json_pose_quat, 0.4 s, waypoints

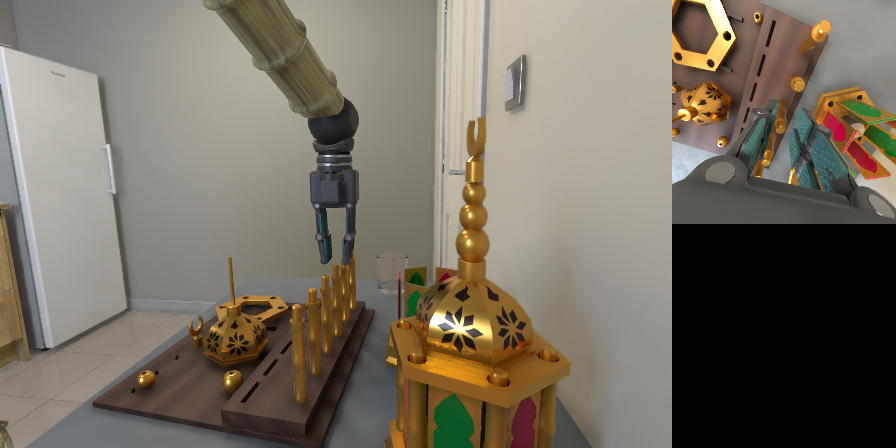R 808 -70 182, 0 0 -100, 89 -45 0, 26. Base. Camera 637 -674 334, 27 95 -16, 96 -28 -3
{"arm": {"position": [0.808, -0.070, 0.182], "rotation": [0.001, -0.851, -0.526, 0.000], "gripper": 0.026}, "base": [0.000, 0.000, 0.000]}

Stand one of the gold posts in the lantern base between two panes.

{"arm": {"position": [0.809, -0.070, 0.160]}}
